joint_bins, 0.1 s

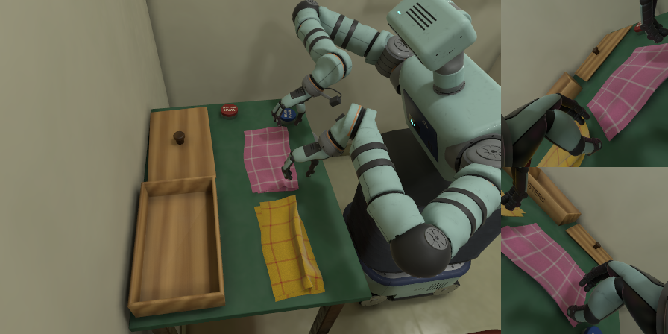R joints 118 66 -71 134 103 -116 137, 525 -104 67, 6 0 -100, 100 -7 6, 35, tips 13 15 104, 18 63 105, 4 63 105. L joints 109 63 -62 131 99 -114 123, 539 92 67, 5 0 -100, -100 7 -5, 35, tips 13 -16 105, 18 -63 105, 3 -63 106. Torso joints 44. Base. Camera 742 627 723, -10 -66 -75, -99 14 0

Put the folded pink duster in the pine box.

124 131 128 131 123 130 126 110 128 128 128 128 128 128 128 128 128 128 124 125 127 125 127 132 109 128 128 128 128 128 128 128 128 128 128 128 128 128
